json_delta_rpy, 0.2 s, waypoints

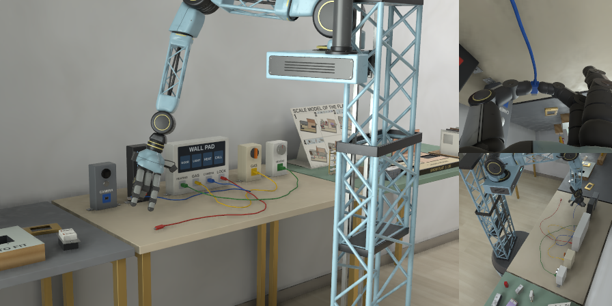R 647 321 53, 14 35 -93, -85 53 7, 9, tips 0 -18 157, 30 98 175, 0 14 160, -30 94 176. Base. Camera -912 1798 638, 60 -77 -20, -79 -62 1

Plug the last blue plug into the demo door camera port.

{"arm": {"position": {"x": 4.2, "y": 8.5, "z": 2.0}, "rotation": {"roll": -0.6, "pitch": -0.1, "yaw": -9.2}, "grip": 0.00, "thumb": {"thumb_x": 0.0, "thumb_y": 21.9, "thumb_z": -14.1}, "index": {"index_x": 0.0, "index_y": -4.1, "index_z": 1.5}, "middle": {"middle_x": 0.0, "middle_y": -35.0, "middle_z": -27.1}, "ring": {"ring_x": 0.0, "ring_y": 0.4, "ring_z": 0.0}}}
